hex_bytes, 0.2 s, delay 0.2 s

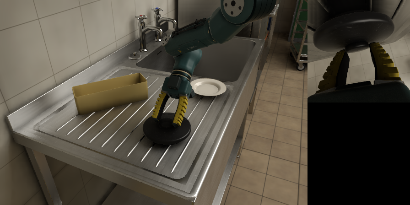R 17 454 620, -35 62 -70, 89 0 -45, 47. Base. Camera 497, -2 53 85, 100 4 0

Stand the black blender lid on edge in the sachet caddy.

7207D674A82187979698C800800800
